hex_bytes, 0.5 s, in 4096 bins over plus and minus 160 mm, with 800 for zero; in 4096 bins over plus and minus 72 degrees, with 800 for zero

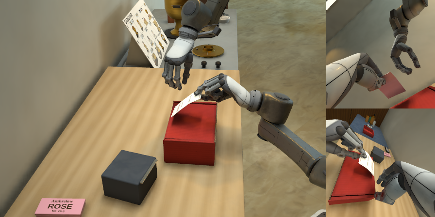R 37 551 1085, 0 100 0, -62 0 -78, 23, tips 15 31 134, 25 70 136, 6 71 135, -11 71 132. L 87 538 973, -92 37 14, 37 93 -5, 0, tips 18 -45 133, 19 -57 134, 7 -48 68, -11 -46 60. Base. Camera 1493, -2 51 86, 100 4 0

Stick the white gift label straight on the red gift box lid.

8A78E0849800800800C608008008008008008008008008008008008007C395F8807C07F1773FE8800800800800800800800800800800800800800800800
